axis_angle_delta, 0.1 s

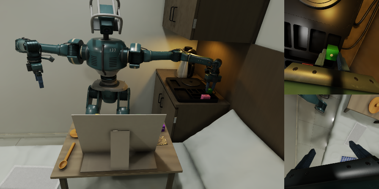R 361 -328 1057, 0 0 -100, 79 61 0, 110. L 73 794 961, -3 0 -100, -15 99 0, 34. Base. Camera 1296 263 1494, -89 1 -45, -2 100 7

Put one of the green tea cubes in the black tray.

right position: 0.0 0.0 0.0; rotation: 0.91 0.18 -0.37 0.1
left position: 0.0 0.0 0.0; gripper: 3.3
